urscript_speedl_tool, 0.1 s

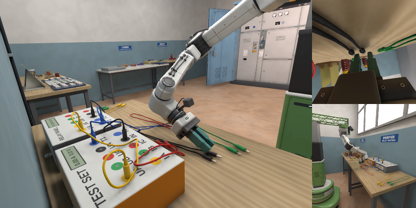R 149 305 471, 65 56 -51, 62 0 78, 19. Base. Camera 335, -2 31 95, 100 6 0

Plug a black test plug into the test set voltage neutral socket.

speedl(in_tool([0.005, -0.001, 0.023, 0.00, 0.00, 0.00]), a=5)
rq_move(205)
set_base([0.000, 0.000, 0.00])
